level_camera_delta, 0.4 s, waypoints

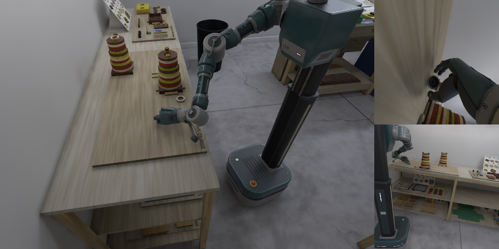R -110 682 730, -23 53 81, -96 -1 -27, 55, tips 15 12 124, 24 82 125, 7 82 125, -10 40 66, -22 39 60. Base. Camera 1584, -1 71 70, 100 1 0

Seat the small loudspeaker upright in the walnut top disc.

R499504506500500500500t500500500i500500500m500500500r500500500l500500499 B500500500
